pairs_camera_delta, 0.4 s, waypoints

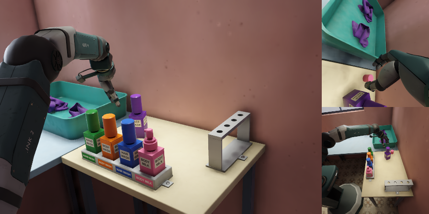R -162 -22 1075, 38 85 36, -30 -25 92, 54, tips 15 12 124, 24 82 126, 6 81 125. Base. Camera 1269, -7 -93 -35

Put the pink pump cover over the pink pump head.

position x=+54 y=+21 z=+59 rotation rx=+0.5 ry=-0.3 rz=-0.4 grip=+1 thumb thumb_x=+0 thumb_y=+0 thumb_z=+0 index index_x=+0 index_y=+0 index_z=+0 middle middle_x=+0 middle_y=+0 middle_z=+0 | base forward=+0 left=+0 turn_left=+0.0
